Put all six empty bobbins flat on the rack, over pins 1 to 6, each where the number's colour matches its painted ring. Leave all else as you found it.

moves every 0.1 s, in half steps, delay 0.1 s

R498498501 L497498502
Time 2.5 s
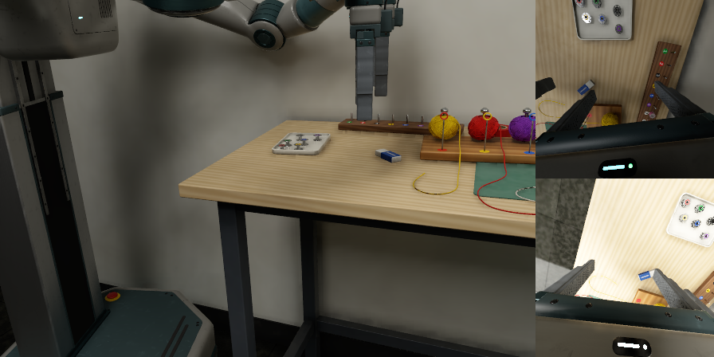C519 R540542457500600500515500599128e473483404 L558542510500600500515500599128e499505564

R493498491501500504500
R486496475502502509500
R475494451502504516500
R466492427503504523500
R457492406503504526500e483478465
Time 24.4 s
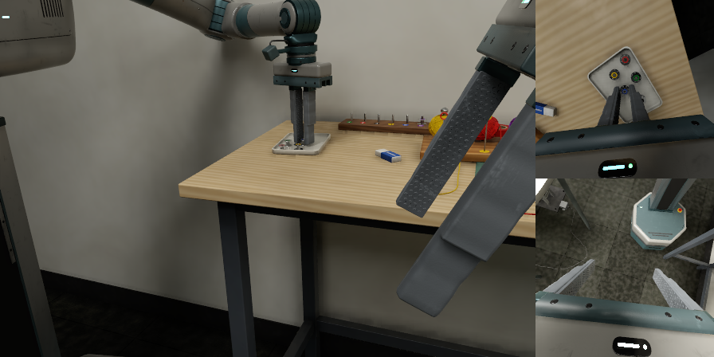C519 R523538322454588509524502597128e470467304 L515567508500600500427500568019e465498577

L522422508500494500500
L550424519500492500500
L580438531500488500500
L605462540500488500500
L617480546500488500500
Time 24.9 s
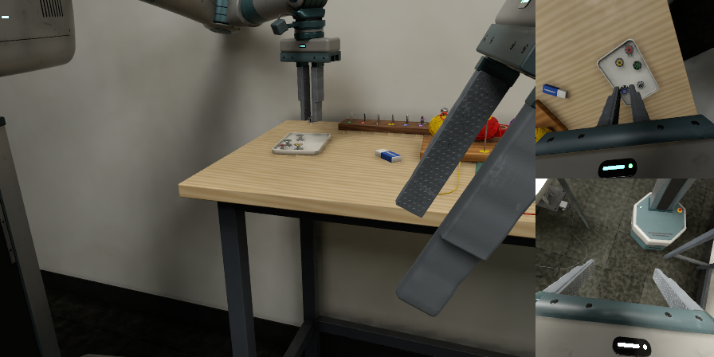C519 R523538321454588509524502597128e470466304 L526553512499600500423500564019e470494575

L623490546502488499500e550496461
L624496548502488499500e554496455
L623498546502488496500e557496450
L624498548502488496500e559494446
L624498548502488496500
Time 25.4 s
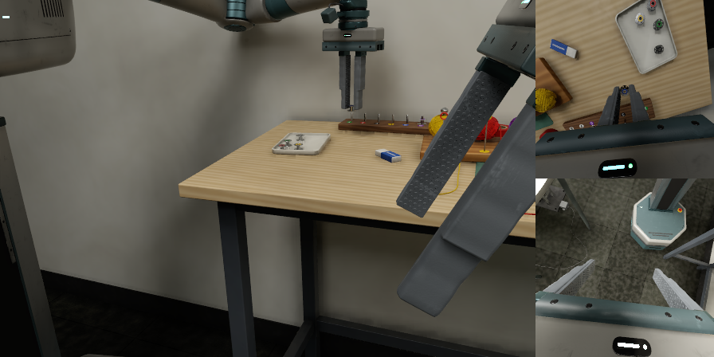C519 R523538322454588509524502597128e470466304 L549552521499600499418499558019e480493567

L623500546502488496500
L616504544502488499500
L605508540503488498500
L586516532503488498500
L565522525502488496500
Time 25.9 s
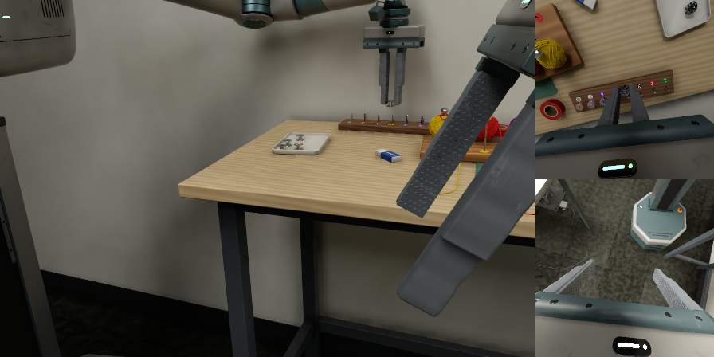C519 R524538322454588509524502597128e470466304 L573553529498600499414499551019e493491553

L541524516502490496500
L523520510502492496500
hold
L501506502
hold
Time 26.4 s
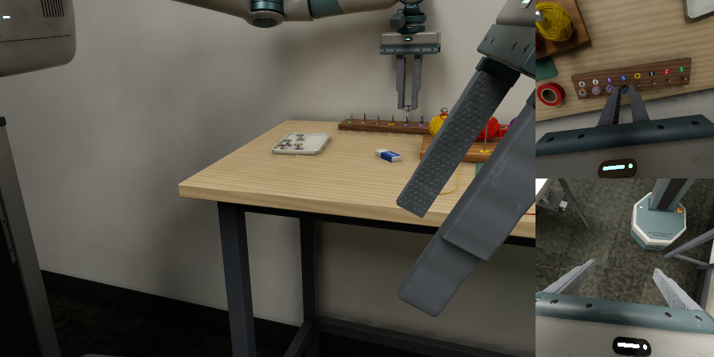C519 R523538322454588509524502597128e470466304 L580557532500600500411500545019e496491549

hold
hold
L496502498
L496504498
L496508498
L496506498
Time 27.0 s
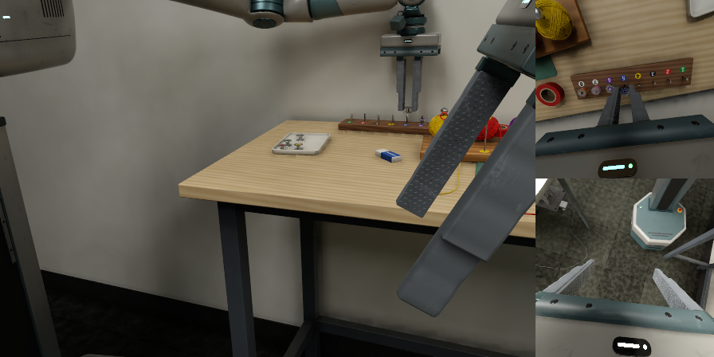C519 R523538322454588509524502597128e470466304 L580558532500600500411500545019e496492549

L497506500
L497504500
L497506500
L499508498
L497510500
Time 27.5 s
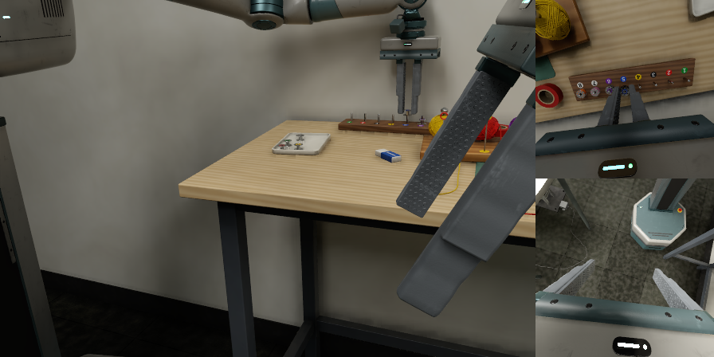C519 R523538322454588509524502597128e470466304 L580560532500600500411500545019e495492548

L497510500
L497512500
L497512500
L497512500
L497510500
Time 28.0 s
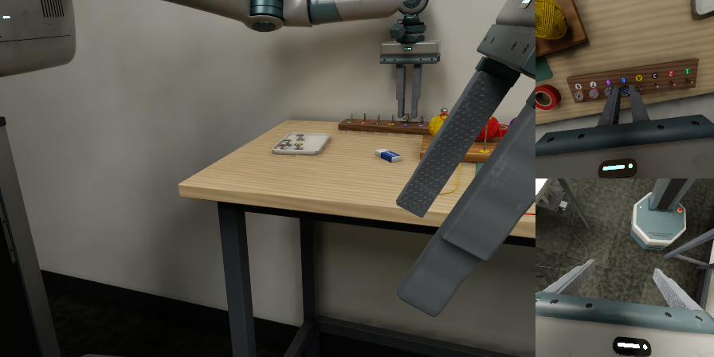C519 R523538322454588509524502597128e470466304 L580563532500600500411500545019e495494548

L497508500
L497506500
hold
hold
hold
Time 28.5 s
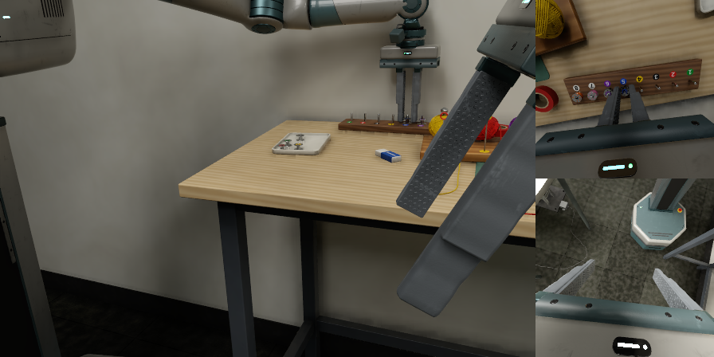C519 R523538322454588509524502597128e470466304 L580565532500600500411500545019e495494547

L497498500500500500510
L497498500500500500504
L497496500
L499480498
L495460497
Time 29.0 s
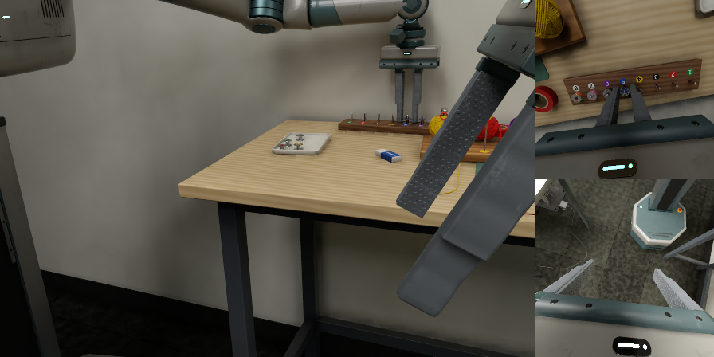C519 R523538322454588509524502597128e470466304 L580565532500600500411500545023e495494547

L477442490500502500500
L452436477500506500503
L419450462500508500500e462496558
L394468449498510501500e449504565
L375484440498512501500
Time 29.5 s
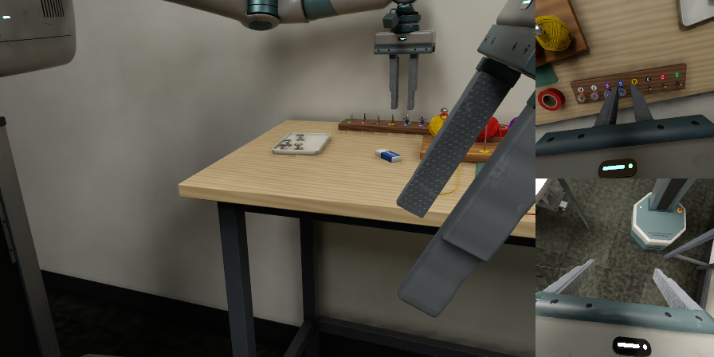C519 R523538322454588510524502597128e470466304 L572555528501600500412501548026e489493557

L368492435500512503500
L365496435500512503500
L365500435500512503500
L365500435497512502500
L365500435497512502500
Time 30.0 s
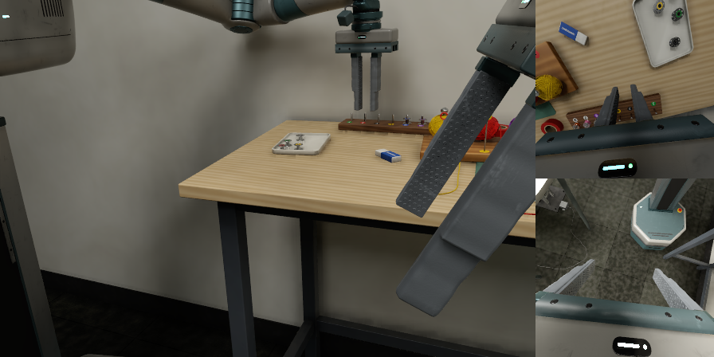C519 R523538321454588510524502597128e470466304 L547554516501600501416500555026e478495568

L365500435498512504500
L367502434500514503500e476508518
L376512439500514503500
L390524444500512503500
L414538458498512504500
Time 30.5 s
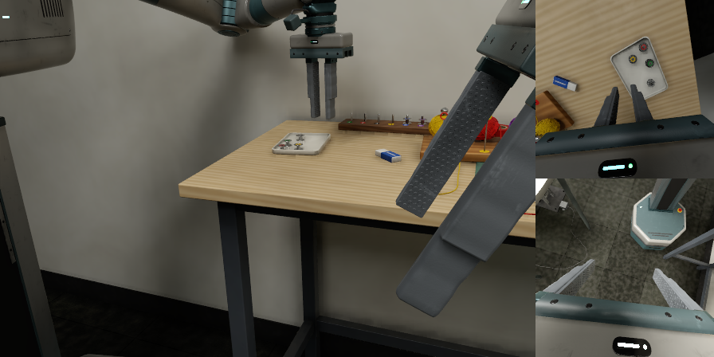C519 R523538321454588509524502597128e470467304 L522554503501600501422501562026e472497572

L439544471498512504500
L465540484498510501500
L483532491498508501500
hold
L496508498
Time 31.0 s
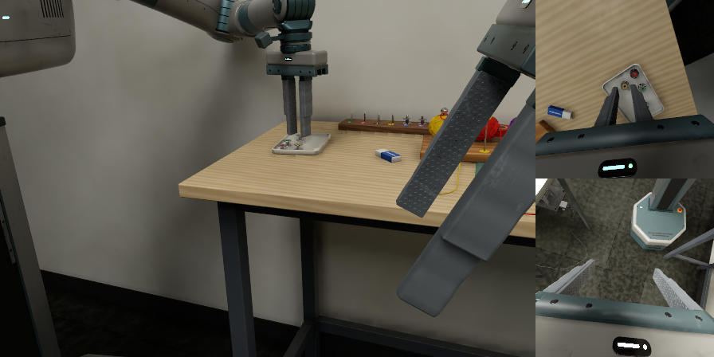C519 R523538322454588509524502597128e470467304 L512562499500600500426500567026e470501572

hold
hold
hold
L498512501
L498526501
L497532500
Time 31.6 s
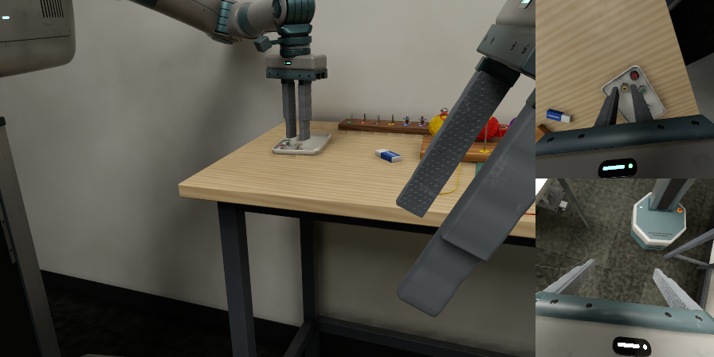C519 R523538322454588509524502597128e470467304 L512564499499600500427500568026e470502572

L497526500
hold
hold
hold
L499500498502500499496
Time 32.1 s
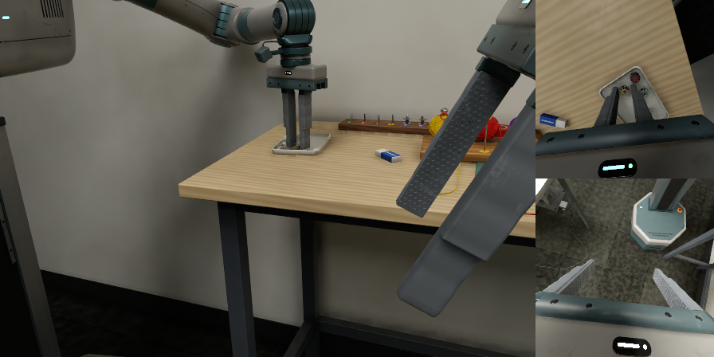C519 R523538322454588509524502597128e470467304 L512568499499600500427500568026e469503572

hold
L497498500500500500496
hold
L498498501500500500496
hold
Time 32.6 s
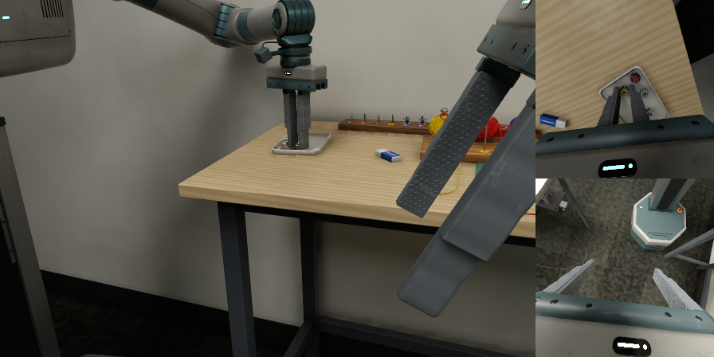C519 R523538321454588509524502597128e470467304 L512568498500600500427500568019e469503572

L500498500500500500496
hold
hold
L497498500
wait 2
L497480500
L500462500
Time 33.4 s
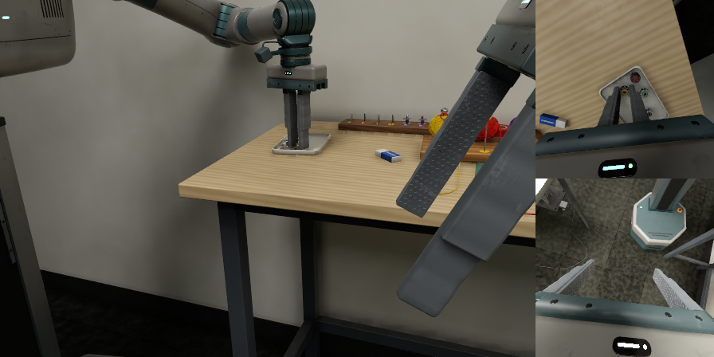C519 R523538322454588509524502597128e470467304 L512568498499600500427500568019e469503572

L508434507500498500500
L521422514500494500500
L547424531500492500500
L577440549500490500500
L599462562500488500500
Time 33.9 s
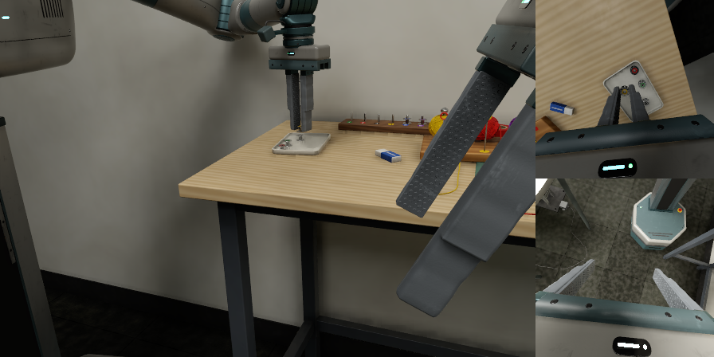C519 R523538321454588509524502597128e470467304 L516556501500600500425500566019e471497573

L610480569502488499500
L614492571502488499500
L615496573500488497500e528488481
L616498574500488497500e533486477
L613498574500488497500
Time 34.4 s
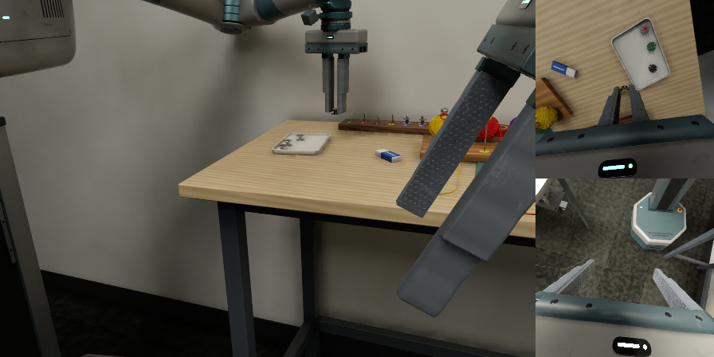C519 R524538322454588509524502597128e470466304 L539552515498600499419499559019e476494571

L615498573502488496500
L612500572503488498500
L609504567503488498500
L598508563503488498500
L579516550502488496500
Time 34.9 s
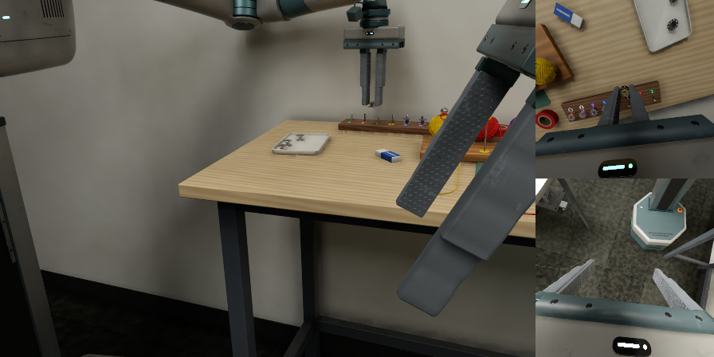C519 R523538322454588509524502597128e470467304 L562553529498600499415499552019e485492562

L561522539502488496500
L537524524503490498500
L521522514502492499500
hold
hold
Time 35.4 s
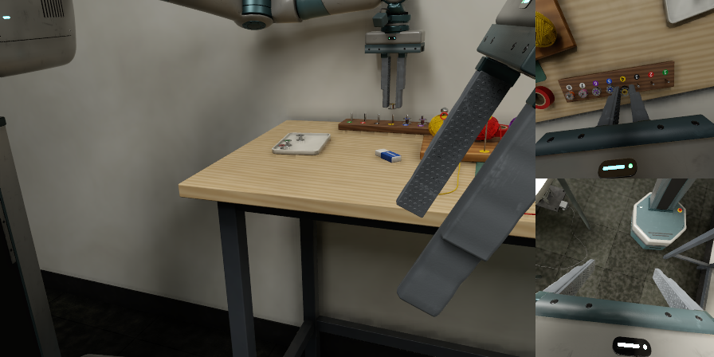C519 R523538322454588509524502597128e470466304 L572557536499600500411500546019e489493557

L497500500
hold
hold
hold
L497502500
L497506500
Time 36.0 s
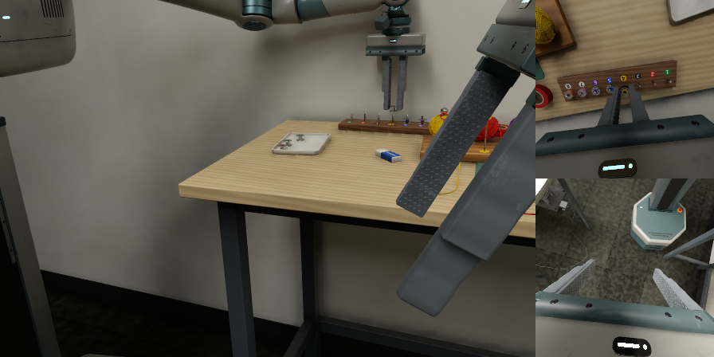C519 R523538322454588509524502597128e470466304 L572558536500600500411500545019e489493557

L497508500
L499506498
L499506498
L499504498
L497506500
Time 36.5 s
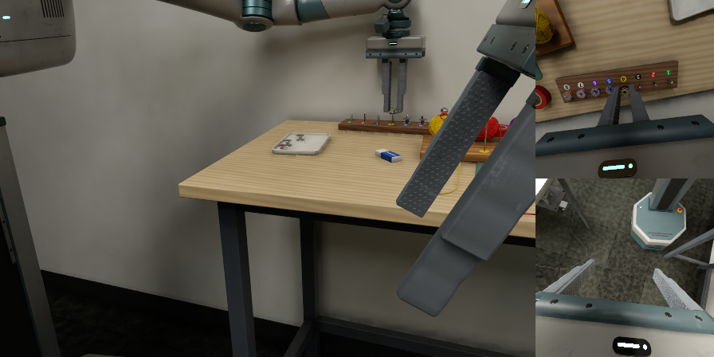C519 R523538322454588509524502597128e470466304 L572560536499600500411500545019e489494556

L497506500
L497508500
L497510500
L497512500
L497514500
